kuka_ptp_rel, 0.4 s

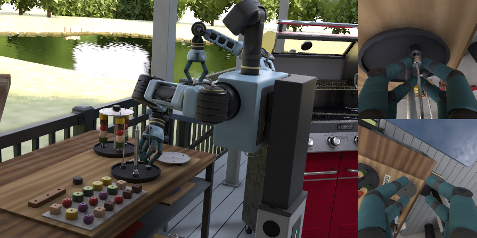R joints 123 68 -97 94 -75 112 0, 442 -373 338, -1 0 -100, -88 -48 0, 27, tips 19 -22 131, 19 22 131, -19 22 131, -19 -22 131. L joints 92 -9 -115 68 -84 98 -115, 432 15 68, -4 52 -85, -98 14 14, 10, tips 18 13 130, 19 -14 130, -19 -6 130, -19 5 130. Torso joints 743. Base. Camera -467 1403 639, 47 -85 -24, -87 -50 6

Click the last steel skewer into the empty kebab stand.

R: GRIP(27.3)
L: PTP_REL {A1 0.57, A2 -0.01, A3 -0.21, A4 1.02, A5 -0.35, A6 0.19, A7 1.21}
L: GRIP(0.0)
L: SET_thumb({thumb_x -0.1, thumb_y 3.8, thumb_z 1.9})
L: SET_index({index_x 0.0, index_y -6.6, index_z 3.3})
L: SET_middle({middle_x 0.0, middle_y -5.7, middle_z 2.9})
L: SET_ring({ring_x 0.0, ring_y 5.7, ring_z 2.9})
